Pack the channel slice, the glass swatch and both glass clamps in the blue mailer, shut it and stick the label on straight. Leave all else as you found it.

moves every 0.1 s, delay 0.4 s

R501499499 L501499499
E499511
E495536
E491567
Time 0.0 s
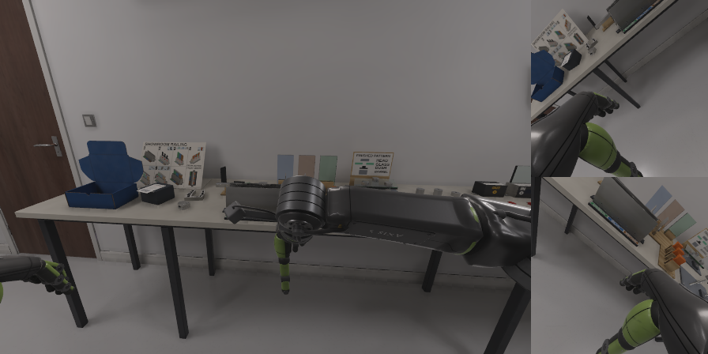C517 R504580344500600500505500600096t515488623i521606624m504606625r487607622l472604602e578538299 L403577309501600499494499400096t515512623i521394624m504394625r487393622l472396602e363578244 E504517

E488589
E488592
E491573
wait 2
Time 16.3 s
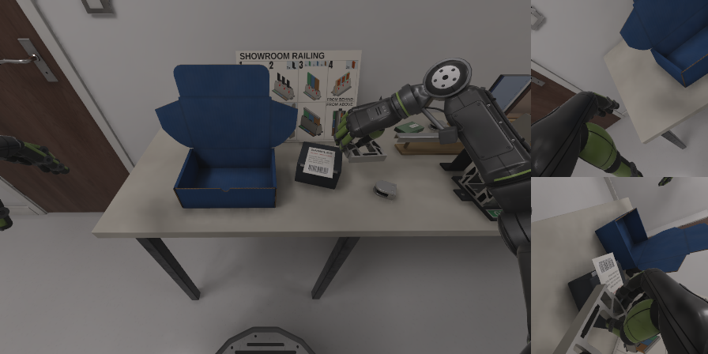C545 R546582360495591541401500487022t517528624i522566626m504564625r487557621l472560609e604573291 L398567306501600499500499400096t515512623i521394624m504394625r487393622l472396602e362568238 E500545

R453497476500502501500e484500514
R451499480500502501500e478500518
R451500485500502500500
R450498493499502500500
R450494502500502501500
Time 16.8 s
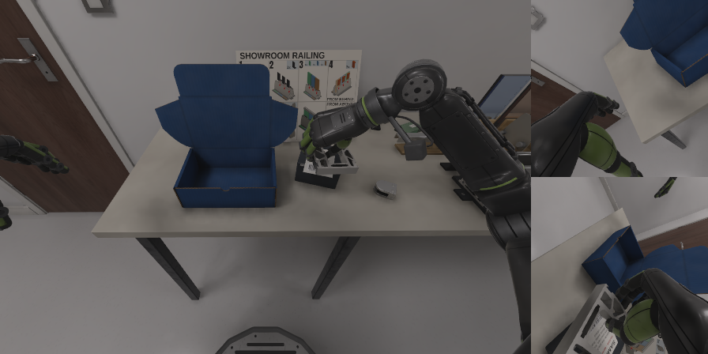C545 R521578345497591541400500491022t517528624i522566626m504564625r487557621l472560609e599573295 L398566306501600499500499400096t515512623i521394624m504394625r487393622l472396602e362568238 E500545

R453492510500502501500
R458490514500502500500
R463490514
R468490513501501500500
R473491512501502501500t500533486
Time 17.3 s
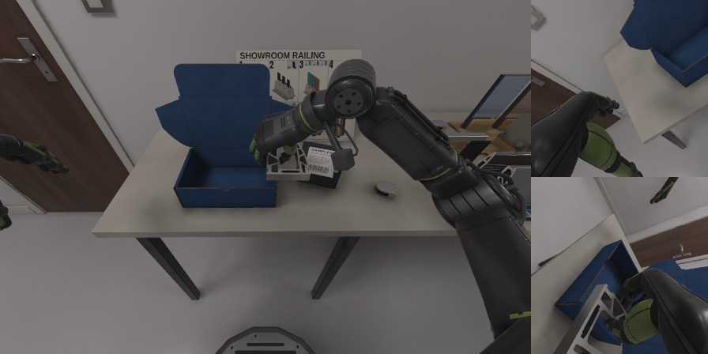C545 R493577343498592540400500495022t517528624i522566626m504564625r487557621l472560609e579570308 L398566306501600499500499400096t515512623i521394624m504394625r487393622l472396602e362567238 E500545

R477492509
R487495505
hold
hold
hold
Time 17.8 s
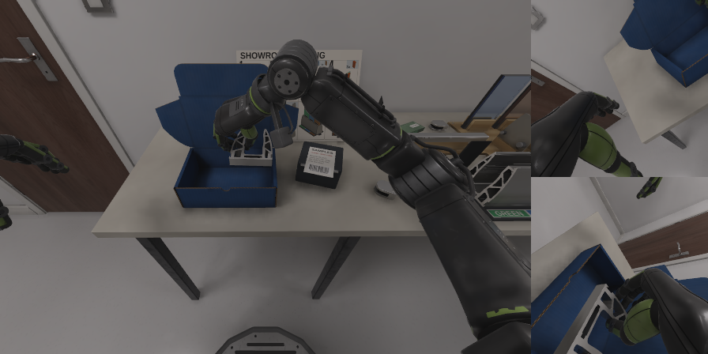C545 R475573350499592540400500498022t516528624i522565626m504564625r487558621l472560609e562564314 L398566306501600499500499400096t515512623i521394624m504394625r487393622l472396602e362567238 E500545

hold
hold
R501512498
R501525497500499499500
R501531497
R500532497500498500500
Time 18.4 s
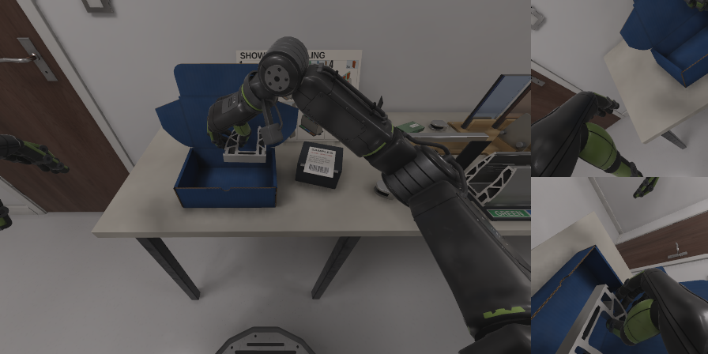C545 R474572351499591541400500498022t516528624i522565626m504564625r487558621l472560609e561564314 L398566306501600499500499400096t515512623i521394624m504394625r487393622l472396602e362567238 E500545

R500533497
R501532498
R501530499
R501527499
R501523498
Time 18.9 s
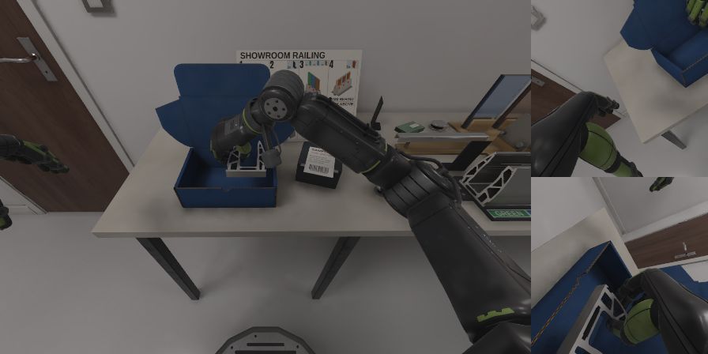C545 R474587350499591540400500496022t516528624i522565626m504564625r487558621l472560609e564574311 L398566306501600499500499400096t515512623i521394624m504394625r487393622l472396602e362567238 E500545

R501519499
R501515499
R501511499
R501505499
hold
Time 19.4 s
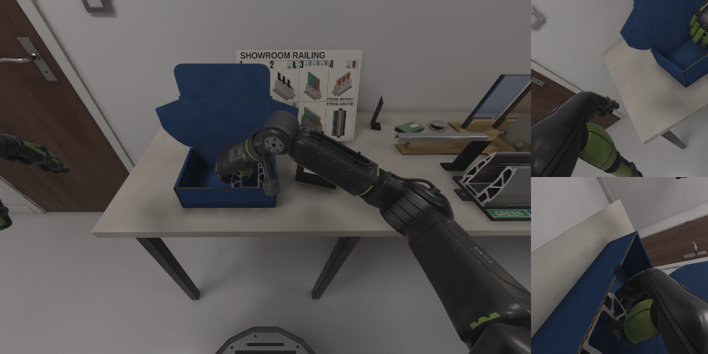C545 R474603349499591540400500496022t516528624i522565626m504564625r487558621l472560609e566583308 L398566306501600499500499400096t515512623i521394624m504394625r487393622l472396602e362567238 E500545

Rt500534486r501496499
hold
R501499500
hold
hold
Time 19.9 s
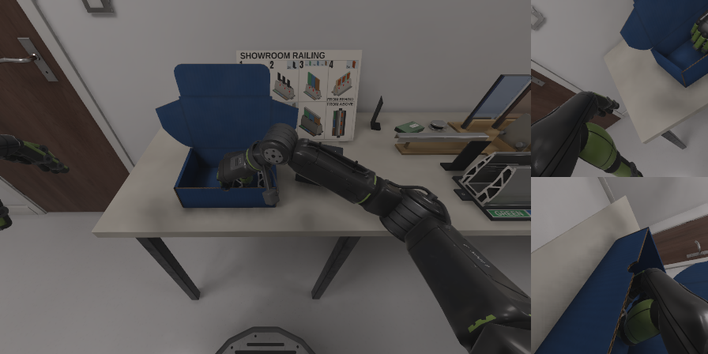C545 R474607350498591541400500496022t515527624i522565626m504564625r487558622l472560609e566585308 L398566306501600499500499400096t515512623i521394624m504394625r487393622l472396602e362567238 E500545

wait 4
Rt502534486r501497498
Rt502533487i498478492
Rt500516495i498489497m500495498r500498499
R500500499t500499500i500501500m500501500r499500500
Rt500498500i501502500m500502500r500502500l500503500
Rt500496500i501504500m500504500r500505500l500505500
Rt500490500i500511500m500512500r501513500l500513500
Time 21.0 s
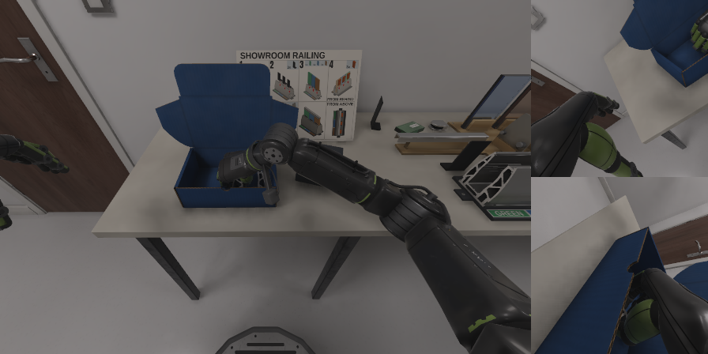C545 R474607350498591541400500496022t515527624i522565626m504564625r488559622l472560609e566584308 L398566306501600499500499400096t515512623i521394624m504394625r487393622l472396602e362567238 E500545

Rt500488499i499514499r500517500l500512501
Rt500493500i499514499m500507500l500512500
Rt500499500i499509499l500508499
Ri500501500l500505499
Ri500496500
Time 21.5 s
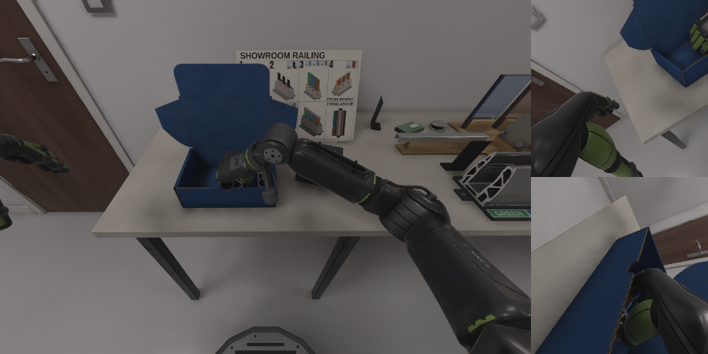C545 R474607350499591541400500496037t515519624i522571626m504573625r488567622l472569610e566584308 L398566306501600499500499400096t515512623i521394624m504394625r487393622l472396602e362567238 E500545

Rt500501500i500495501
hold
R501489499i500498500
R502474499
R504462499500501501500
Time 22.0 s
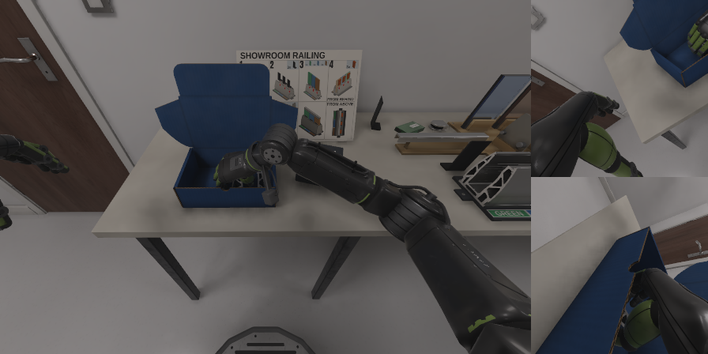C545 R474608350499591540400500496047t515516624i521579625m504577625r488577622l472579609e566585308 L398566306501600499500499400096t515512623i521394624m504394625r487393622l472396602e362567238 E500545

R508458498500503501500
R512463499499508501500
R514472499498513503500
R517479499497516504500
R519483499497517504500
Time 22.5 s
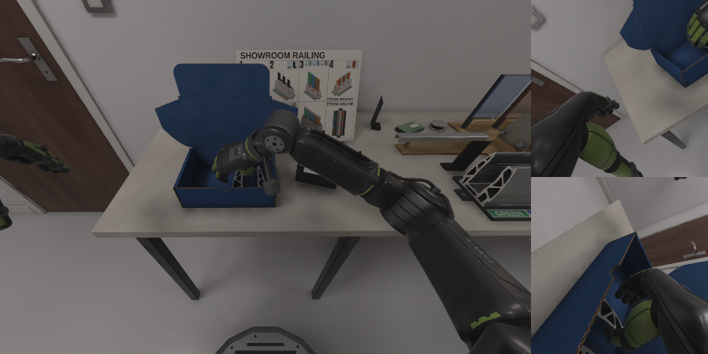C545 R475595349498591541400499497045t515516624i521577625m504577625r488577622l472579609e566577310 L398566306501600499500499400096t515512623i521394624m504394625r487393622l472396602e362567238 E500545

R522487499497517503500
R526491500498517503500
R529495499498517503500
R533498499497517504500
R535499499497517504500
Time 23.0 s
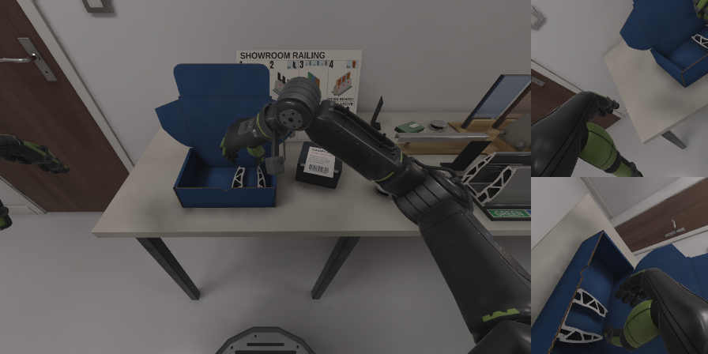C545 R484583349503593536403494524045t515516624i521577625m504577625r488577622l472579609e571573310 L398566306501600499500499400096t515512623i521394624m504394625r487393622l472396602e362567238 E500545

R535501499497517503500
R535502499497517503500
R536502498497516503500
R536501499497516503500
R536501499497517503500
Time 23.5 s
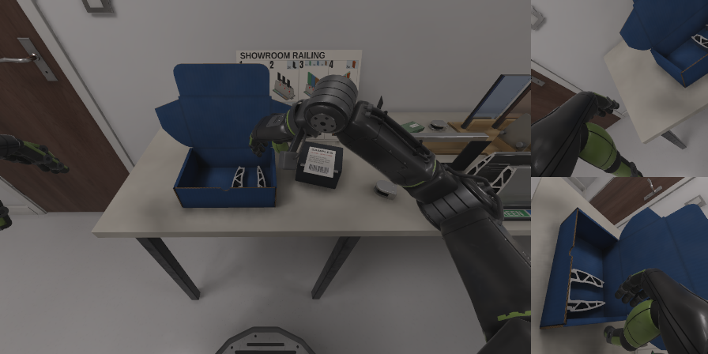C545 R501581349508595529417490554045t515516624i521577625m504577625r488577622l472579609e583575305 L398566306501600499500499400096t515512623i521394624m504394625r487393622l472396602e362567238 E500545

R536501499498517503500
R536502499498517503500
R536501499497517504500e521498484
R536502499497516504500
R536501499497516503500
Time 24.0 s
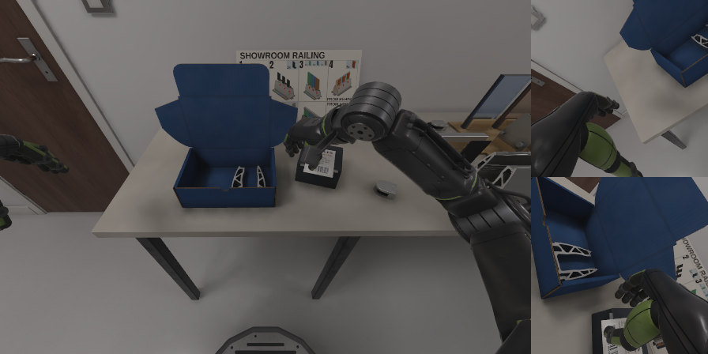C545 R521583348510597521439489579045t515516624i521577625m504577625r488577622l472579609e595577297 L398566306501600499500499400096t515512623i521394624m504394625r487393622l472396602e362567238 E500545

R536502499497517503500
R537502499497517503500
R537501499497517503500
R536501499497517503500
R536502499498516503500
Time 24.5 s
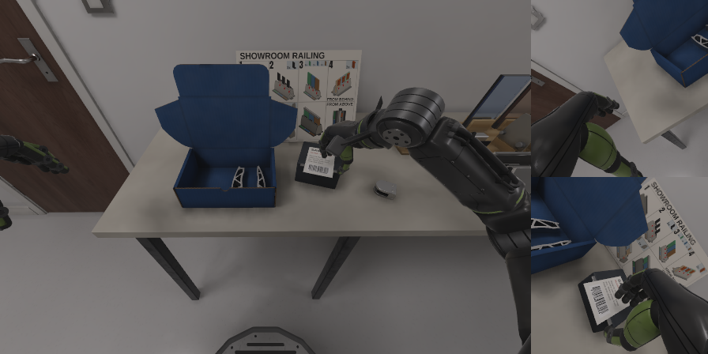C545 R540584348509599513468491594045t515516624i521577625m504577625r488577622l472579609e605576288 L398566306501600499500499400096t515512623i521394624m504394625r487393622l472396602e362568238 E500545

R535502499498516503500
R533502499497515503500
R530501500498514503500
R527501500498513502500
R523500499498511502500
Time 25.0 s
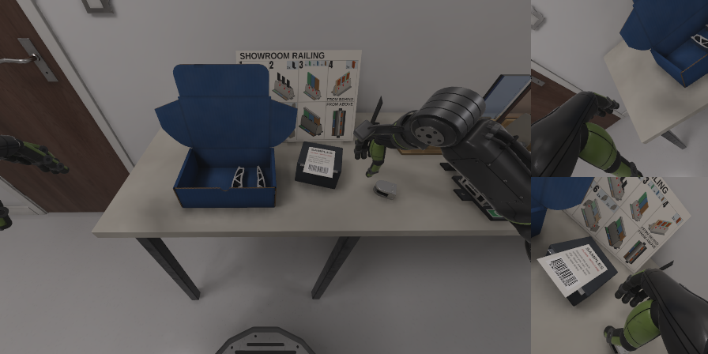C545 R560585347505600506500494600045t515516624i521577625m504577625r488577622l472579609e613575279 L398566306501600499500499400096t515512623i521394624m504394625r487393622l472396602e362568238 E500545

R520500499499509502500
R514501500499506501500
R506500500
hold
hold
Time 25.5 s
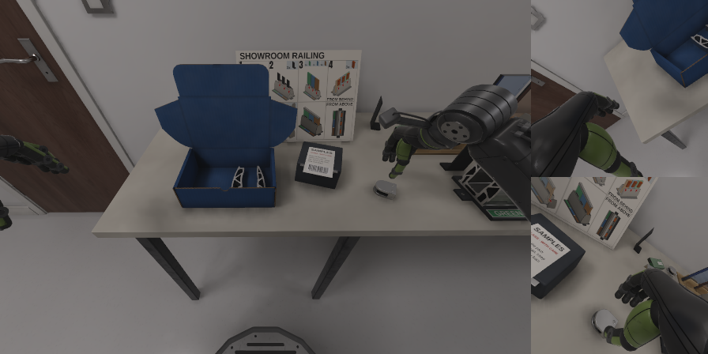C545 R575586347501600500525499597045t515516624i521577625m504577625r488577622l472579609e617574274 L398566306501600499500499400096t515512623i521394624m504394625r487393622l472396602e362568238 E500545

R500501500500501500500t500499500i500502500m500502500r500502500l500502500
R503512500500506500500t500491500i500510500m500510500r500510500l501507501
R505524499500511500500m500509500r500509500
R505528499500509500500l501504500
R504528499500505500500i500502500l500503499
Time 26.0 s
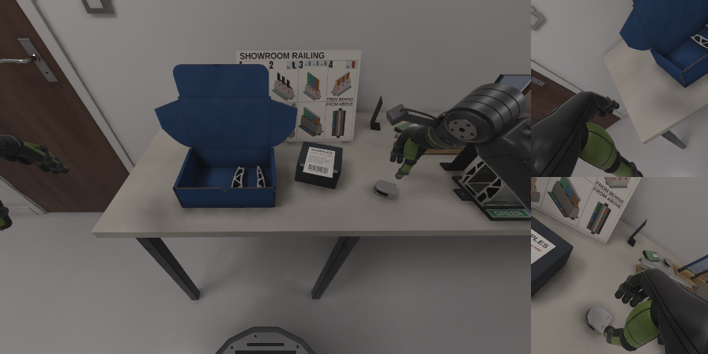C545 R577586347500600500528500596045t515516624i521577625m504577625r488577622l472579609e617574273 L398566306501600499500499400096t515512623i521394624m504394625r487393622l472396602e362568238 E500545

R502525500
R501522500e503503492
R500517500
R500513499
R500507499
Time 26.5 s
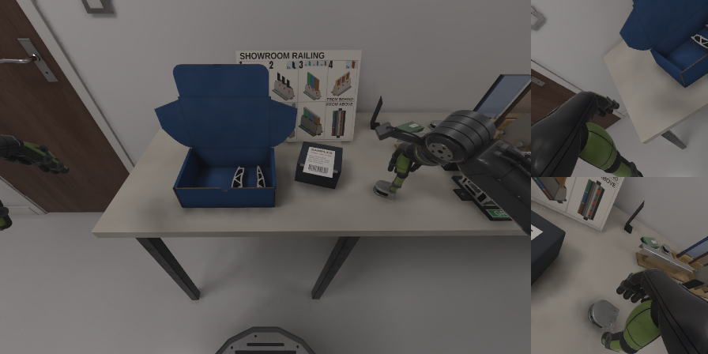C545 R579600346500600499541500591063t515508624i521586625m504586625r488586622l473587609e617578270 L398566306501600499500499400096t515512623i521394624m504394625r487393622l472396602e362568238 E500545

hold
hold
Rt500507500i500494500m500494500r500494500l500493500
Rt500513500i500487500m500488500r500488500l500487500
Ri500488500m500488500r500488500l500488500
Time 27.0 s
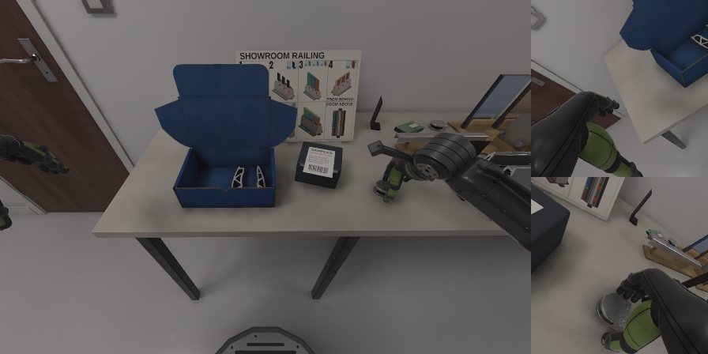C545 R579607346500600500541500591064t515507624i521586625m504586625r488586622l473589609e618579268 L398566306501600499500499400096t515512623i521394624m504394625r487393622l472396602e362568238 E500545

Rt500511500i500488500m500488500r500488500l500489500
Rt500506500i500499500m500499500r500495500l500496500
Rt501513498i500494499m500498499
Rt503529491i500487496m500495497r500496499
Rt504539485i499479494m500489496r500494498
R500497500i499478494
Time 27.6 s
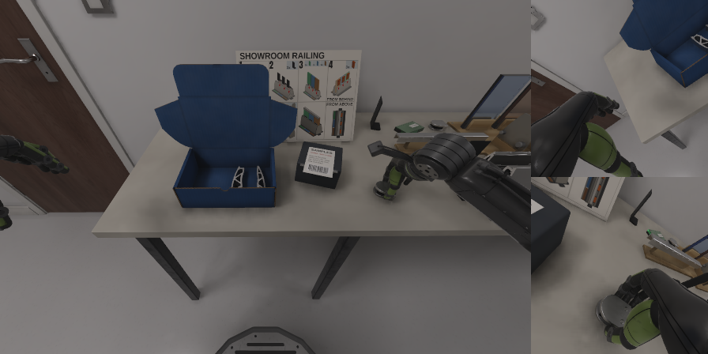C545 R579607346500600500541500591040t515518625i521574626m504573626r488572622l473573609e618579268 L398566306501600499500499400096t515512623i521394624m504394625r487393622l472396602e361568238 E500545

R500483500t503538485i499474493m501484496l500496500
R500467500r501497500
R498455500501496500500r501498500l500497500
R494449500501492500500i499477494
R484451501500489500500
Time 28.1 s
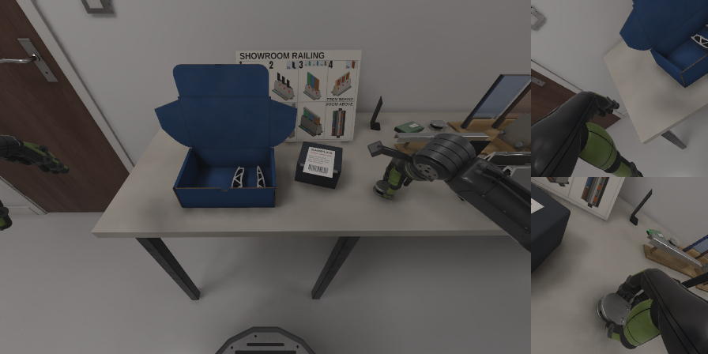C545 R579606346500600499541501591037t516523624i521575625m504575625r487568621l472573609e618578268 L398566306501600499500499400096t515512623i521394624m504394625r487393622l472396602e361568238 E500545

R472458501500487500500e487487527
R461470501500487500500e486483527
R453481501500487500500e486481526
R449491501500488500500e483485526
R448498501500490500500e481489525
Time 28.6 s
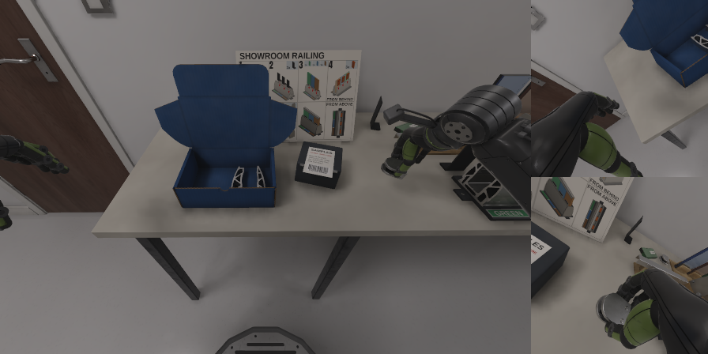C545 R574582347500600500528500596036t516523624i521573625m505574625r488567621l472569609e614572279 L398566306501600499500499400096t515512623i521394624m504394625r487393622l472396602e361568238 E500545

R449500502500491501500e476491526
R449501502500490501500e473495526
R448501501500490501500e469498526
R448500501500490500500e467499525
R449500501500490500500t502538484m500485496r500498500e466499523
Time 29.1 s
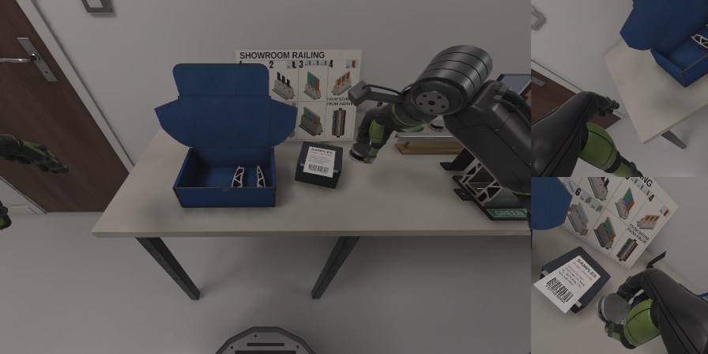C545 R547576347501600500506500600036t516522624i521573625m505574625r488567621l472569609e604564293 L398566306501600499500499400096t515512623i521394624m504394625r487393622l472396602e362567238 E500545

R449500501500490501500e464500521
R449500501500491501500e465499518
R449500500501491500500r501497500
R449500500501490500500
R449501501500490501500
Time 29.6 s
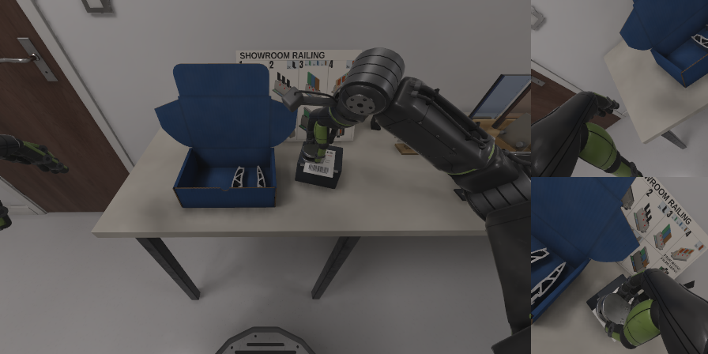C545 R518576348501600499487501599036t516523624i521573625m504574625r487567621l472569609e585563306 L398566306501600499500499400096t515512623i521394624m504394625r487393622l472396602e362567238 E500545

R450500501500490501500t501538485r501500500
R450500500501490501500
R452499500501491501500
R455499501500492500500r500498499
R460500501500492500500e467493501
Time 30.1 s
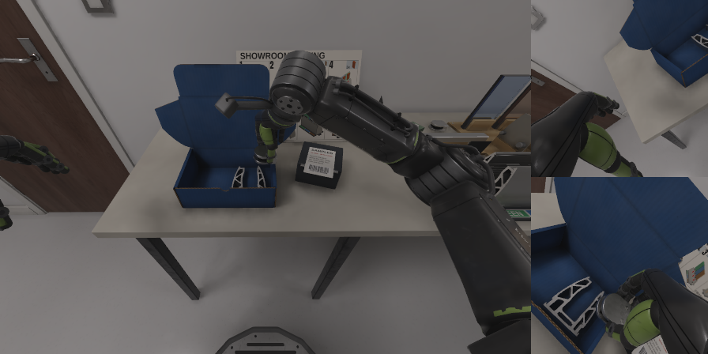C545 R489578349501600499469501595036t515523624i521573625m504575625r487567622l472569609e564562314 L398567306501600499500499400096t515512623i521394624m504394625r487393622l472396602e362568238 E500545

R465499500501493501500t504538485r501496499e472491500
R470499500501494501500e477490499
R476499499501495501500e482488499
R487498499r500498499e491490500
R497498500
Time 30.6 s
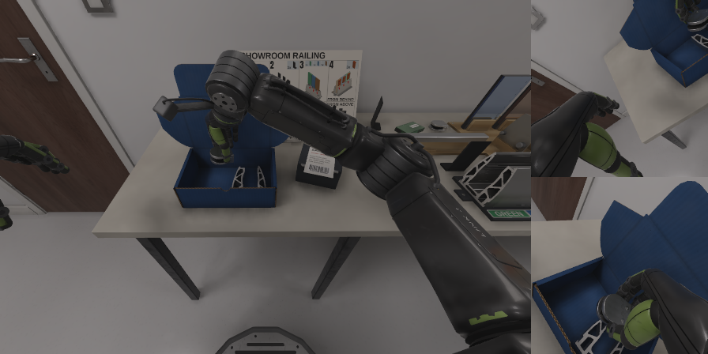C545 R464579349501600499454501589036t514523624i521573625m504575625r487567622l472569609e545558315 L398566306501600499500499400096t515512623i521394624m504394625r487393622l472396602e362567238 E500545

hold
hold
Rr501497499
hold
hold
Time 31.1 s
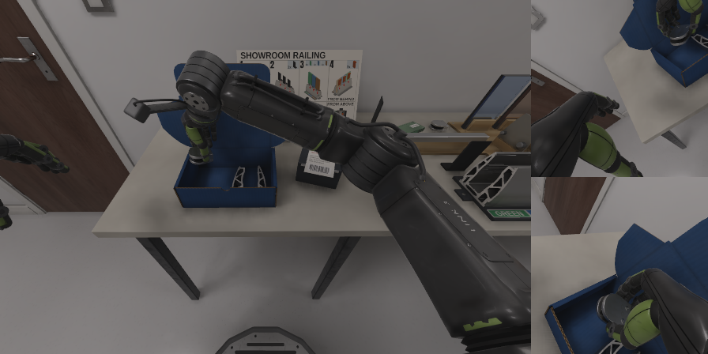C545 R455579350500600500449500586036t514523624i521573625m504575625r487567621l472569609e540555314 L399566306501600499500499400096t515512623i521394624m504394625r487393622l472396602e362567238 E500545

R502497498
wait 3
R501511499e503499501
R501525499e507498502
R502531500e508500501
R501531500500499500500e506507500
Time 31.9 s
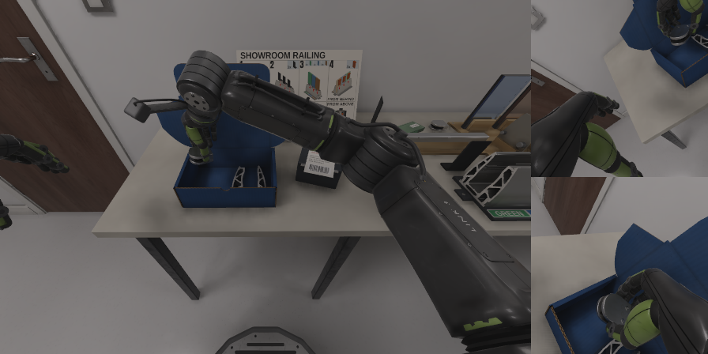C545 R455579350500600500449500586036t514522624i521573625m504575625r487566621l472569609e540555314 L398566306501600499500499400096t515512623i521394624m504394625r487393622l472396602e362567238 E500545

R501530499e501514500
R501528499e502517499
R501524499e501514499
R501519499e501510499
R501514498
